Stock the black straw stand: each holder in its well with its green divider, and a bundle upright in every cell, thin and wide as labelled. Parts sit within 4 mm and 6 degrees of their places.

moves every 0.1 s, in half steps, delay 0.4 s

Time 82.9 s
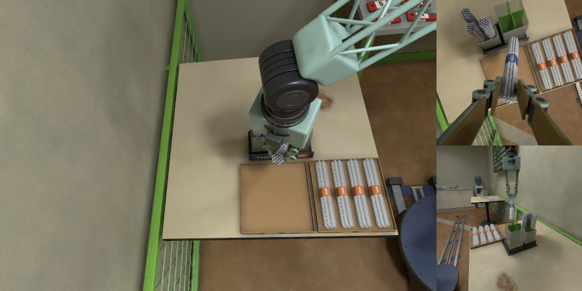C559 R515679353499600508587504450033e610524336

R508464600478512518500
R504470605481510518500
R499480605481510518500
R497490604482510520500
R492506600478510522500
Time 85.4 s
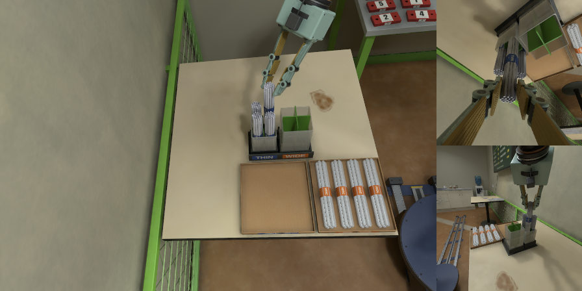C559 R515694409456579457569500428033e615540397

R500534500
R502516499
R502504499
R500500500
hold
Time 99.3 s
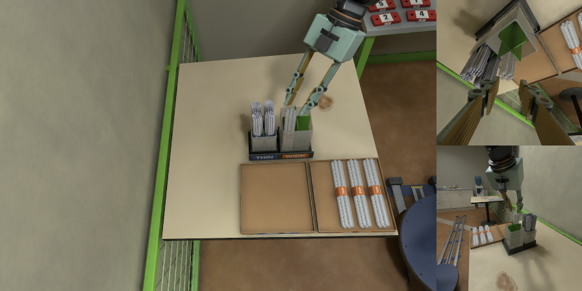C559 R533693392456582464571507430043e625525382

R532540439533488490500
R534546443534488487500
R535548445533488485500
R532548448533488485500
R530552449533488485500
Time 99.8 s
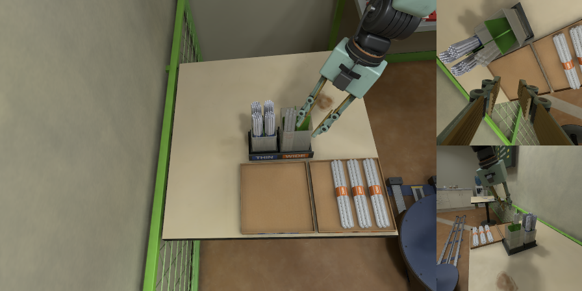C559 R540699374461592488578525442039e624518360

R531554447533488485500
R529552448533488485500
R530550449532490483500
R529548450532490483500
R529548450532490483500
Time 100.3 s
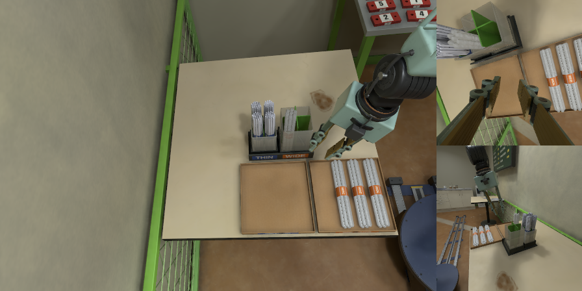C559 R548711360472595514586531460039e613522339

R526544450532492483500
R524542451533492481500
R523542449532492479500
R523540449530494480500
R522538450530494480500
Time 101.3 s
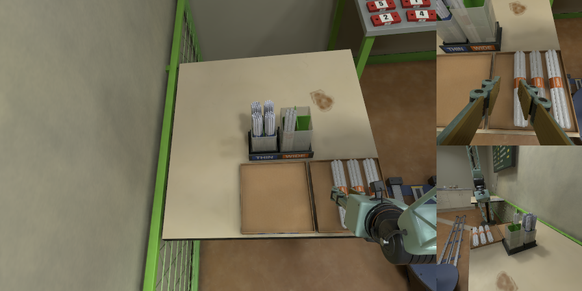C559 R562734333494577563599514491039e585555283

R508530486510498494500
R502516496
hold
R500498500497500499500
hold
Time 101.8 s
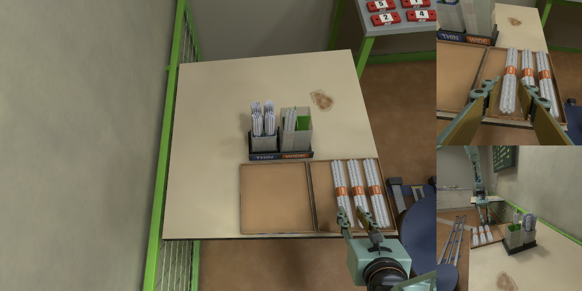C559 R566744322501562578600501498039e579576262

hold
R497512499
R497526499
R497534499
R500534500
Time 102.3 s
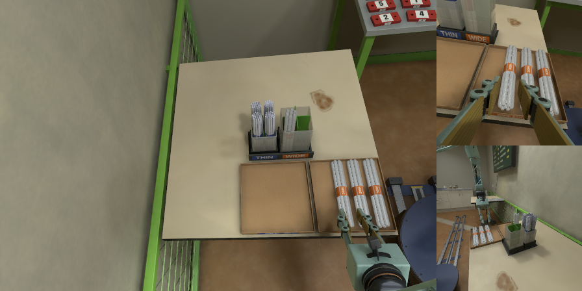C559 R566745322502562579600500498039e579576262

R500532500
R502528499
R502516499
hold
hold
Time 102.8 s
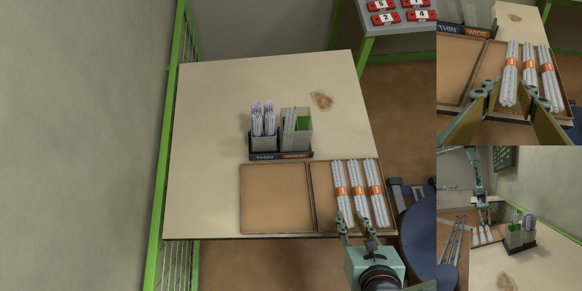C559 R566753322502561579600500497039e575584261

R500500500500500500495
hold
hold
hold
hold
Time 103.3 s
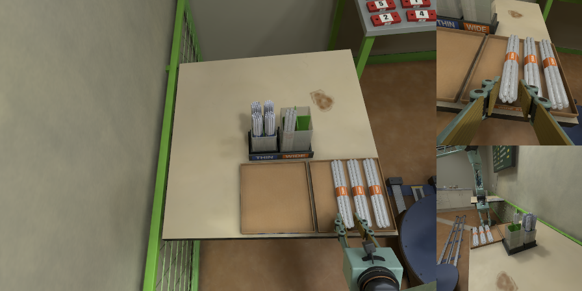C559 R566755322502562579600500498039e574586260

hold
R500484500500500500497
R498466501498500501500
R493440504496500505500
R489426509491500508500
R484420516482498513500
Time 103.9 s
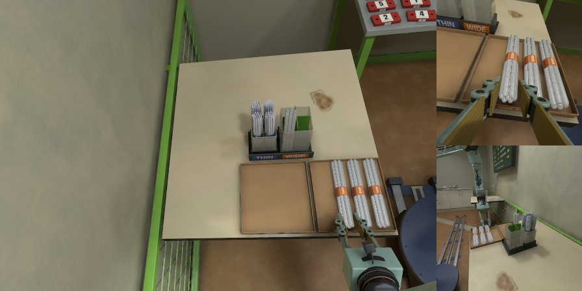C559 R566755322502561579600500498036e575585260

R478422522478498518500
R475426524476498519500
R472428524475498520500
R471426526474498522500
R470424527474498522500
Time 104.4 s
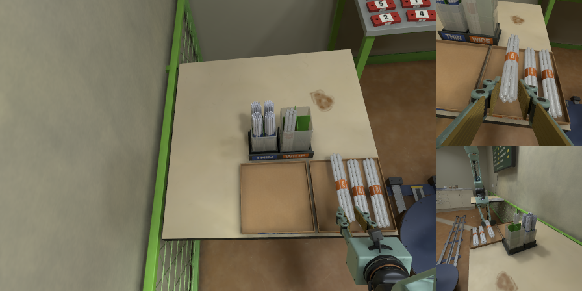C559 R563738324496569572600508499036e585560273

R468422528473498521500
R464418530471500522500
R463414531469500523500
R464414533468500521500
R462410534468500521500
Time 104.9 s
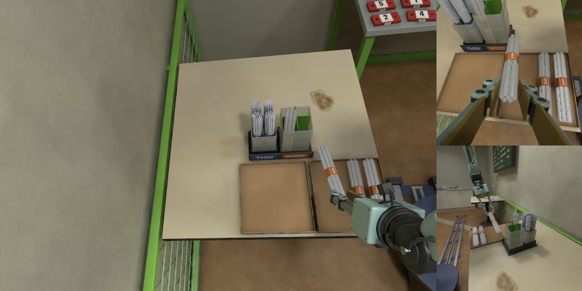C559 R555718331479582553596527496036e604531297

R461406537468502521500
R462404541467502519500
R461406544467502519500
R463410547469504518500
R466418548473504514500
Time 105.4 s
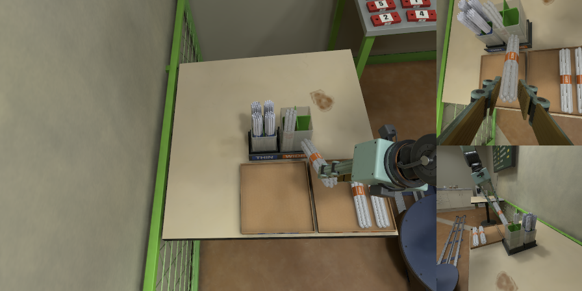C559 R545694340463588528589542486036e629511322

R467424550477504512500
R467424559476506510500
R471422568473508509500
R474428583473508509500
R477438590474510506500
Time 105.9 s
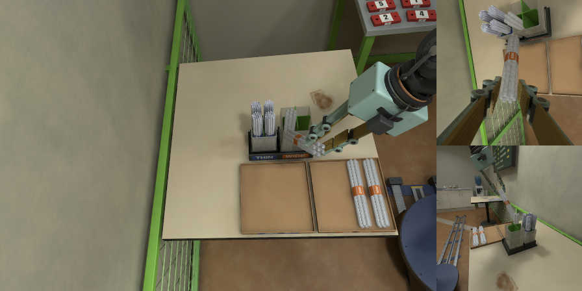C559 R536672352450587504582549470036e648503337

R486450599473512502500
R494464604474512499500
R503482607474512495500
R506500608473514490500
R505518599471514487500
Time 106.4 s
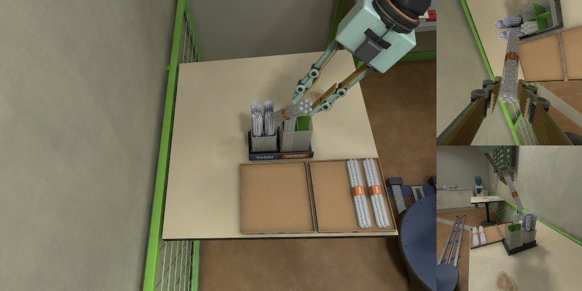C559 R530654373446583487577543452036e654502351

R503532584470514485500
R495546566471512487500
R492552549472510489500
R491550531479508492500
R493542516488504495500
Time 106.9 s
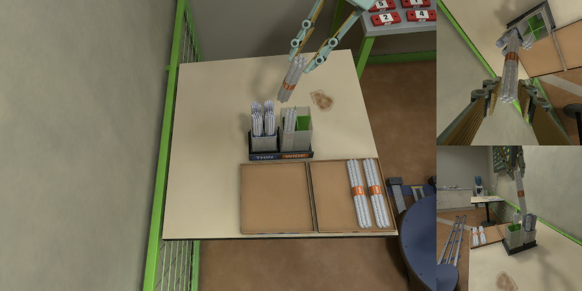C559 R532652400451582471573520434036e647510372

R496524505496502500500
hold
hold
R499500498
hold
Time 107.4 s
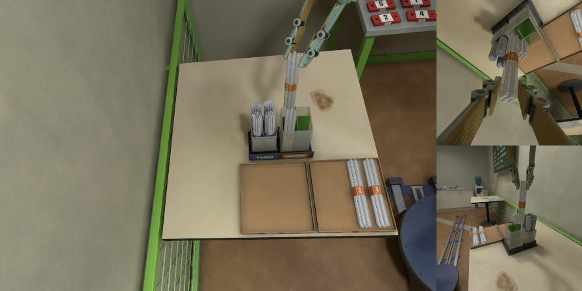C559 R531663410456579457570500428036e636521387

hold
R499510498
R501522497
R501530497
R503534498497500499500
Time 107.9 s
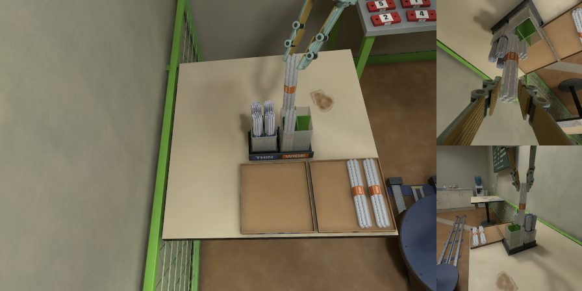C559 R531664410455579458569500428036e636521387

R503548498
R502562499500500500500
R502580499
R500594500
R498600501
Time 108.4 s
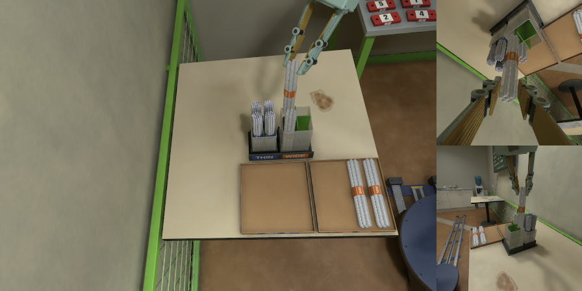C559 R531671410456578457569499428036e633524390

R500594500
R501582502
R501566502
R502546499
R502530499
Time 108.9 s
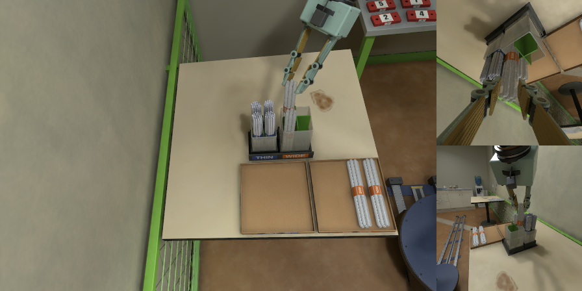C559 R531694409456578456569499428036e622536400

R502516499
hold
hold
hold
R500500500500500500507
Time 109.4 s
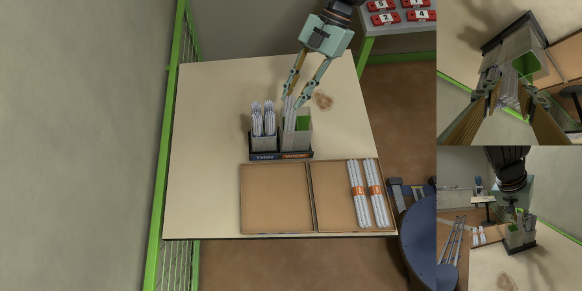C559 R531709409455578457569499428036e617543404

hold
hold
hold
hold
hold
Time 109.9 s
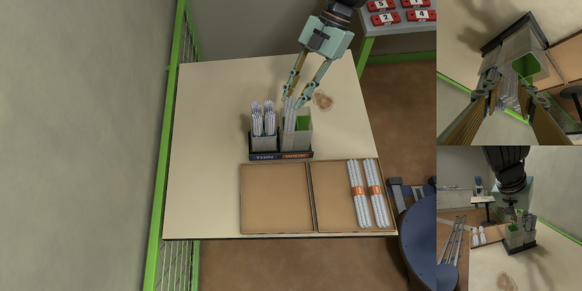C559 R531709409455578457569500428036e617543404

hold
hold
hold
hold
hold
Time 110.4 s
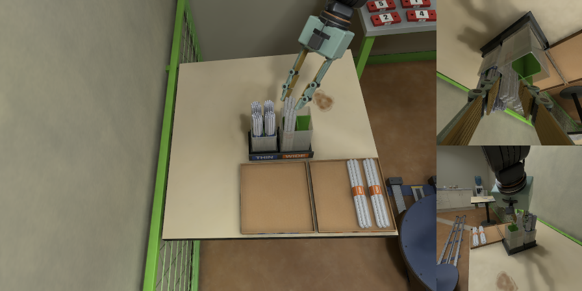C559 R531709409455578457569500428043e617543404

hold
hold
hold
hold
hold
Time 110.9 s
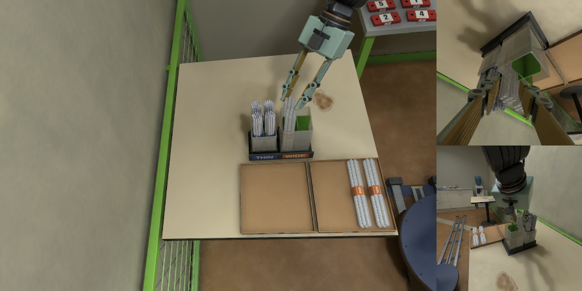C559 R531709409455578457569500428043e617543404

hold
hold
R500486500
R500470500
R500452500
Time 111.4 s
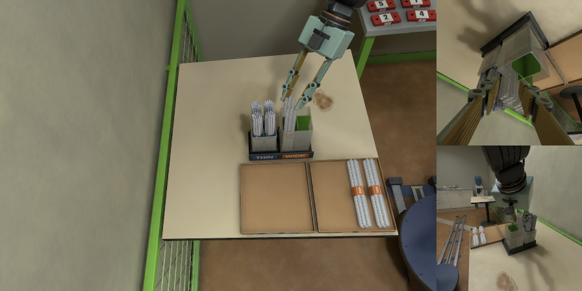C559 R531709409455578457569500428043e617543404

R501446497502500499500
R512444481509498499500
R526452461518494499496
R538476443527492498500
R544502432532490495500
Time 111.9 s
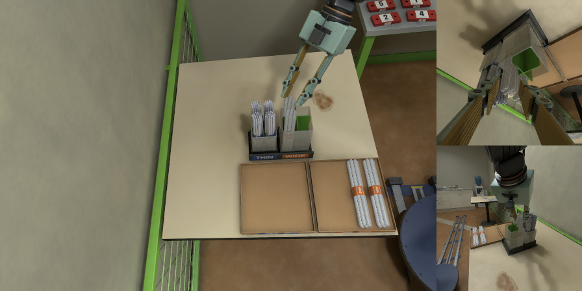C559 R531701410455579457569500428043e621537400

R544520430535490493500
R543528431535488493500
R543536431536488490500
R543542431534488487500
R543544431533488485500
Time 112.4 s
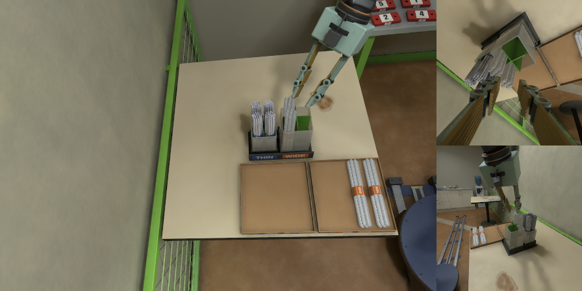C559 R540695397458587473573514433039e628522380

R541548436532488483500
R537548436530488484500
R535548437531488486500
R536550439531488486500
R536552439530488484500
